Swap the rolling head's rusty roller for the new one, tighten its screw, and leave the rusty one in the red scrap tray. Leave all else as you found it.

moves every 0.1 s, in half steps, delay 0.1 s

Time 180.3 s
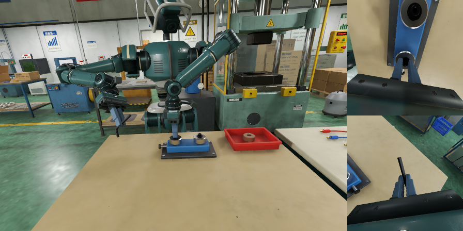C520 R449560390538565434444459428007e367519469 L497590424500600500486500401015e557494444

L500500500500596500500
L501500503500596500500
L501500503500596500500
L501500503500598500500
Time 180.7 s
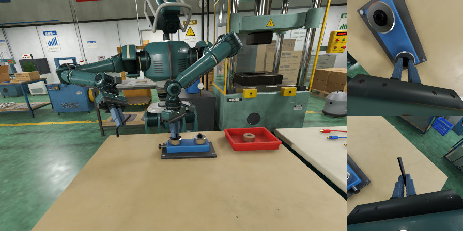C520 R449560390538565434444460428007e367519469 L497590423500600500428500431015e559497444

L501500503502598501500
L501498503502598501500
L501498503502596501500e504504500
L501498503500596500500
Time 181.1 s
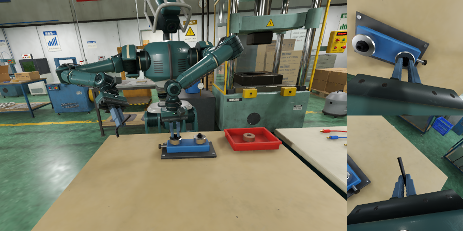C520 R449560390538565434444460428007e367519469 L497590423500600500400500496015e561500444

L502498501500598500500
L502498501500576500500
L502498501500538500500
hold
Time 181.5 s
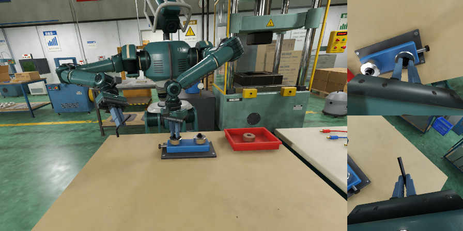C520 R449560390538565434444459428007e367519469 L497590424500600500418500558015e561501444

hold
L502498501500498500511
hold
hold
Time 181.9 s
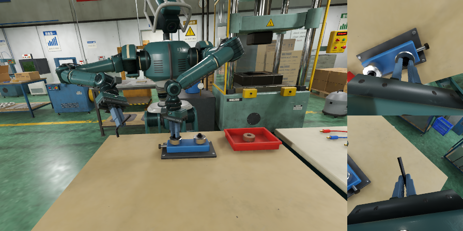C520 R449560390538565434444460428007e367519469 L497590424500600500421500562015e561501444

hold
hold
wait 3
L500502500
hold
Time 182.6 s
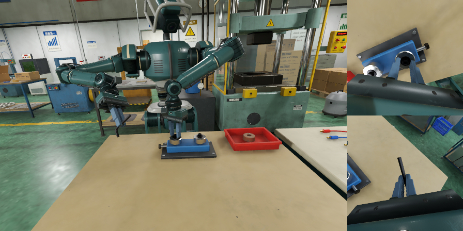C520 R449560390538565434444459428007e367519469 L497589424500600500421500561026e562501444

hold
hold
R503500504504506497500 L500488500500500500503
R506502505510512494500 L500474500
R513504510515518487500 L504458500501504503500
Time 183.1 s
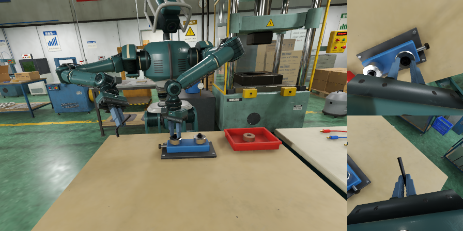C520 R449560390538565434443461428007e367519469 L497589424500600500421500561029e562501444

R514504513518524484500 L510450502501510507500
R516504517521526483500 L520454505501520512500
R517504515521526483500 L530464507499530517500
R517506515521526483500 L534474507500534520500
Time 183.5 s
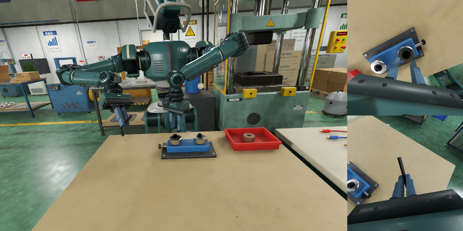C520 R452561393535569437428477435007e369520466 L499579424495600500426496567029e568496446

R515506514521528483500 L534480507500534520500
R515504516521528483500 L534482507500534520500
R515504516521528483500 L533482509499534520500
R517504515520528485500 L533480509501534521500
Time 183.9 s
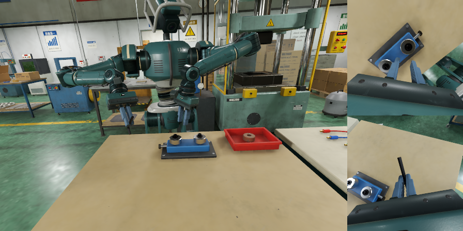C520 R455562396531575441414496449007e372522462 L507574426481598502446488583029e584497451

R517504515520528485500 L534480507500534520500
R517504515520528485500 L534480507497534521500
R515504516520528485500 L535480510497532521500
R515506516518530486500 L535480510494532522500e545514537
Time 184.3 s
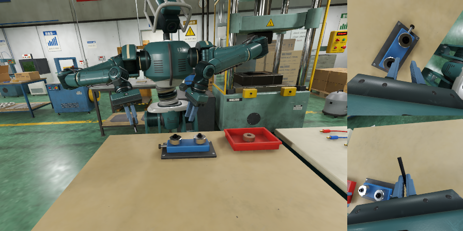C520 R459563399528580447406513469007e375524458 L514570427468594508471483594029e596501458

R517506515518530486500 L534480507492532523500
R517504515519530487500 L534480507490530522500
R515504514519530489500 L534480507490530522500
R515504516519532489500 L534480507489530523500
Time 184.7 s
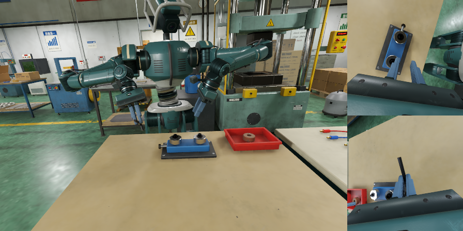C520 R463564403526584452404525493007e379526455 L522566429456589511496486599029e606505467

R515504516517532488500 L534480507489528523500
R517504515516532490500 L536478508489528523500
R517504515518532491500 L536478508489530523500
R515504514518532491500 L536478508486530524500
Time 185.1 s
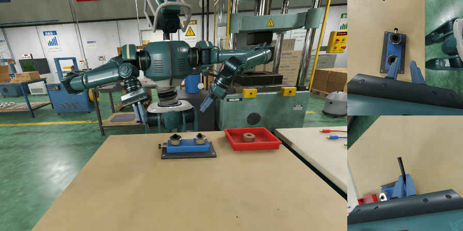C520 R466565406522588457407533519007e383529451 L529561431444581515519495598029e613509476

R515504516516532490500 L534480507486528524500
R515504516515534492500 L534480507484526524500
R516504517515534492500 L537478506482524525500
R517504515515534492500 L537478506481522526500
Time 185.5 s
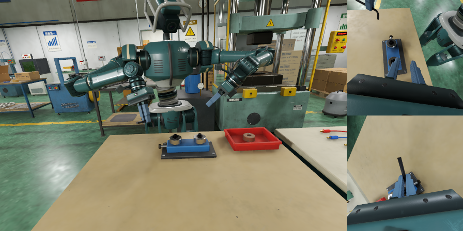C520 R469566409519591463418535545007e388531447 L537557433434572519538511592029e617512483

R515504514514534493500 L536478508481522526500
R515504516516534494500 L534478507481522526500
R516504517516534494500 L535478506479520525500
R516504517513534495500 L537478506479520525500
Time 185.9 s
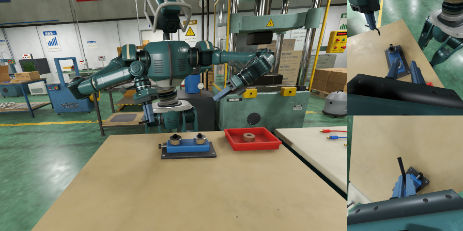C520 R473567412515594470434533568007e394534444 L545552434424561521548532581029e620515490

R515504514513534495500 L536478508479520525500
R515504514513536495500 L536478508481520526500
R515504516512536497500 L534478507481520526500
R516504517512536497500 L528484507484516519500
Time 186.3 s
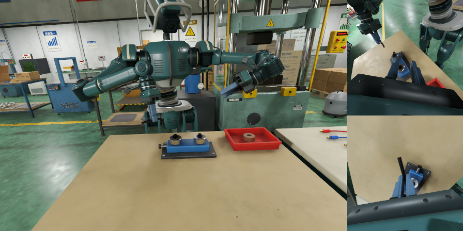C520 R476568416512596476456527586007e399536441 L553547436417550524551553568029e622517494

R516502517512534497500e520492485 L518490504490510513500
R515502516512534499500e518480482 L508494502e502494501
R515504514512536499500e518476482
R517504515512538499500e518480484
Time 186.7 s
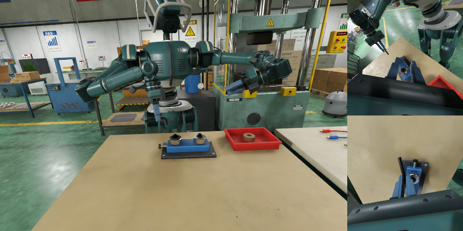C520 R480568419508598482480519596007e404535438 L557545437414543527550564558029e622517495

R516502517512536499500e520478485
R515502516511536501500e520478485
R515504516511536501500e521486488
R515506516511536501500e521482488
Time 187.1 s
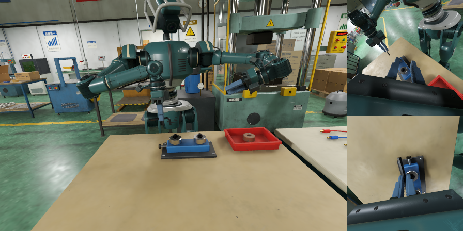C520 R483569422504599489507511599007e408531435 L557545437414543527550564559029e622516495

R515506516510536502500e519486489
R516508517510536502500e521500492
R517514515509536500500
R512528512509530500500
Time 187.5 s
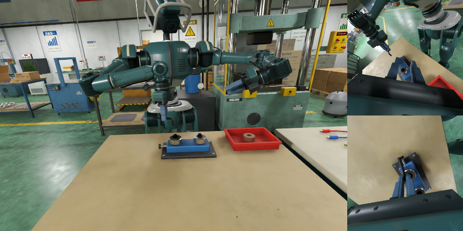C520 R487571426501600496534504594007e413529433 L557545437414543527550564559029e622516495

R509540509506520501500
R505536504
R502524501500502500500
R500512500
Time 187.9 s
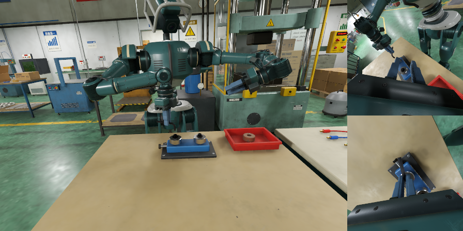C520 R489578428500600500548500588007e415533433 L557545437414543527550564559029e622516495

hold
hold
hold
R500504500
R500508500
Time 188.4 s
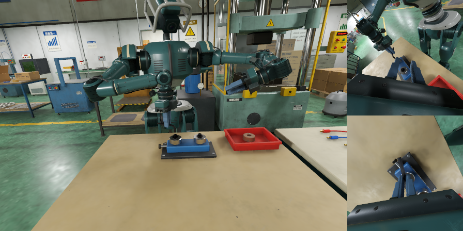C520 R489579428500600500548500588007e415534434 L557545437414543527550564559029e622516495

R501510498
R501510498
R500508500
hold
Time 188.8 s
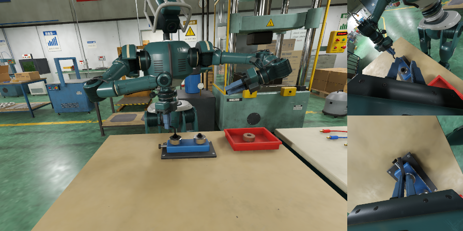C520 R489582428500600500548500588007e415535434 L557545437414543527550564559029e622516495

R500504500500502500500
R500504500
R500504500500500500500
R500504500
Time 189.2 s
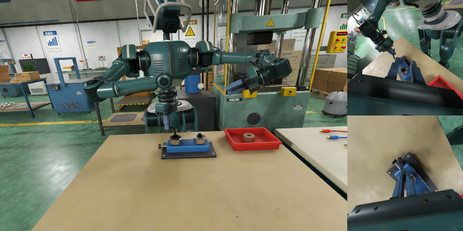C520 R489582428500600500549500587007e415535434 L557545437414543527550564559029e622516495

R500500500
hold
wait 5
R498500499500496500500
R497502496500490500500
